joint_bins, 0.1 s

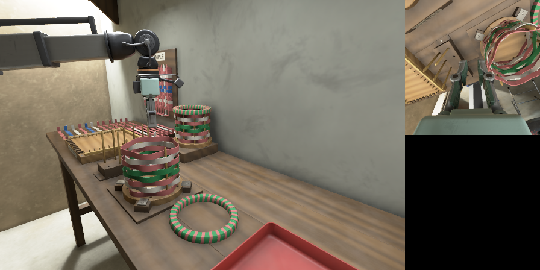R joints 26 96 122 122 0 -96 -1, 681 -305 182, 0 0 -100, -41 -91 0, 20. Torso joints 649. Base. Camera 364 -893 327, 65 71 -28, 74 -67 0

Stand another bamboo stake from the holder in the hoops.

122 128 128 128 128 128 144 53 128 128 128 128
